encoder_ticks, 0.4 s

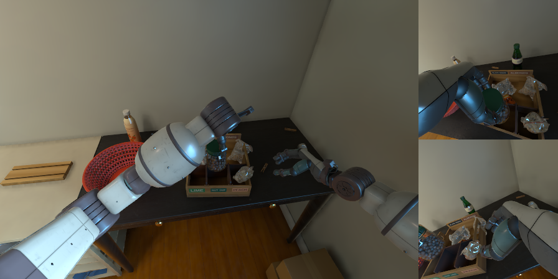R joints 38 58 -47 106 60 -22 66, 675 -195 943, 12 81 -58, 99 -17 -2, 50, tips 21 23 153, 30 93 155, 6 93 155. L joints 53 22 -45 113 9 -113 87, 676 65 1028, 12 -16 -98, -75 -67 2, 68, tips 21 -5 154, 30 -94 154, 5 -93 155. Torso joints 547. Base. Head 8 42. Camera 140 11 1533, 74 10 -67, 14 -99 0
2481,2713,1518,3255,2733,1798,2796,50,21,23,153,30,93,155,6,93,155,2647,2298,1538,3339,2154,760,3041,68,21,-5,154,30,-94,154,5,-93,155,547,0,0,2048,2139,2525

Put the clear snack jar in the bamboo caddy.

2481,2713,1516,3254,2735,1801,2794,50,22,22,153,30,93,155,6,93,155,2625,2289,1518,3321,2132,789,3057,53,20,-23,154,29,-83,152,6,-87,153,547,0,0,2048,2139,2525
